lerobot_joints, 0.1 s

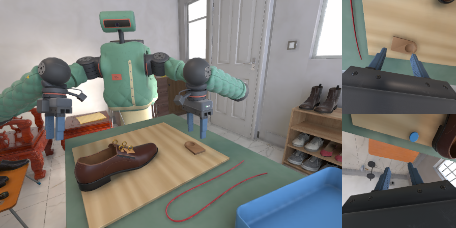R joints 68 33 -60 111 58 -109 -87, 780 -103 119, 31 -8 -95, 48 87 9, 43. L joints 59 55 -49 108 -103 108 -19, 745 367 85, 0 0 -100, -89 -45 0, 61. Torso joints 548. Base. Camera 1296 260 344, -95 3 -32, 5 100 -5
{"right_j1.pos": 68.1, "right_j2.pos": 33.4, "right_j3.pos": -59.8, "right_j4.pos": 110.7, "right_j5.pos": 58.0, "right_j6.pos": -108.9, "right_j7.pos": -87.2, "right_grip.pos": 39, "left_j1.pos": 59.0, "left_j2.pos": 55.0, "left_j3.pos": -48.8, "left_j4.pos": 107.5, "left_j5.pos": -103.1, "left_j6.pos": 108.4, "left_j7.pos": -19.4, "left_grip.pos": 55, "t1.pos": 548.1, "forward.pos": 0.0, "left.pos": 0.0, "turn_left.pos": 0.0}

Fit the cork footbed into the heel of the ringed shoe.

{"right_j1.pos": 68.2, "right_j2.pos": 33.4, "right_j3.pos": -59.8, "right_j4.pos": 110.7, "right_j5.pos": 58.0, "right_j6.pos": -108.9, "right_j7.pos": -87.3, "right_grip.pos": 39, "left_j1.pos": 59.4, "left_j2.pos": 55.4, "left_j3.pos": -49.9, "left_j4.pos": 107.6, "left_j5.pos": -102.9, "left_j6.pos": 107.5, "left_j7.pos": -19.2, "left_grip.pos": 55, "t1.pos": 547.6, "forward.pos": -0.1, "left.pos": 0.1, "turn_left.pos": 0.0}
